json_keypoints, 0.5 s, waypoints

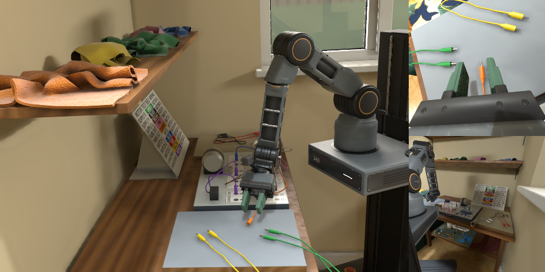R 516 122 71, 59 59 -55, 71 -71 0, 34. Base. Camera 1025 1191 676, -32 -90 -31, -93 35 -6
{"arm": {"points": [445.1, 50.5, 136.3, 496.7, 140.8, 70.7, 534.8, 102.9, 70.4]}, "base": [0.0, 0.0, 0.000]}

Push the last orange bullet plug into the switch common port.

{"arm": {"points": [445.2, 49.8, 127.2, 503.1, 133.5, 61.0, 529.0, 107.5, 60.9]}}
